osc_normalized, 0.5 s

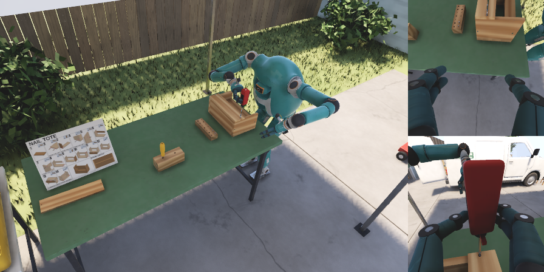R 440 128 309, 16 97 -19, 99 -15 3, 34, tips 0 -19 141, 12 32 148, -12 32 148. L 463 410 251, 10 -60 -79, -99 -5 -9, 107, tips 0 63 146, 12 -61 147, -12 -61 147. Base. Camera 1529 1197 1359, -43 -59 -68, -83 55 5

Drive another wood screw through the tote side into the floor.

[0.000, 0.000, 0.000, 0.000, 0.000, 0.000, 0.69, 0.000, 0.000, 0.000, 0.000, 0.000, 0.000, 0.000, 0.000, 0.000, 0.000, 0.000, 0.000, 0.000, 0.000, 0.000, -0.70, 0.000, 0.000, 0.000, 0.000, 0.000, 0.000, 0.000, 0.000, 0.000, 0.000, 0.000, 0.000]
